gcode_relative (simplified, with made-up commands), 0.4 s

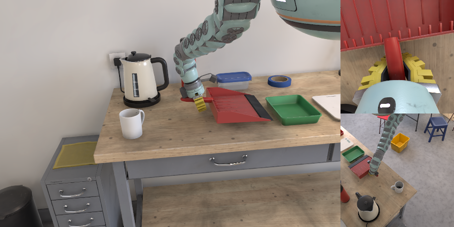R 284 -400 57, -30 0 -95, 0 100 0, 0. Camera 436 721 593, -2 -90 -44, -100 5 -7

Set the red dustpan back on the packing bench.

G91 G1 X-0.1 Y-0.8 Z-32.4 A0.2 B0.2 C0.0 S0.0
